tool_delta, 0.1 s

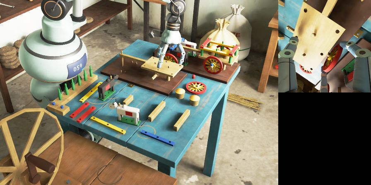R 124 770 1321, -13 97 -22, 48 25 84, 114, tips 0 -83 147, 50 25 147, -50 25 147. Base. Camera 849, 0 58 81, 100 1 0

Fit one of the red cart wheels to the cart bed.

R500493502500500500485t500500500i487498499m513498499
